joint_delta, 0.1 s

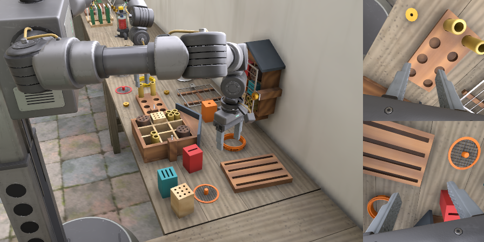R joints 97 20 -116 83 -67 9 34, 581 -197 948, 0 0 -100, -87 -49 0, 74. L joints 101 49 -125 133 -65 -12 -70, 368 320 935, 0 0 -100, 86 50 0, 40. Torso joints 801. Base. Camera 231 -1013 1585, 19 82 -54, 97 -23 0

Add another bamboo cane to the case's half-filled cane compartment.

R501500500500499501501500 L506599507471479517417503 T499 B500500500
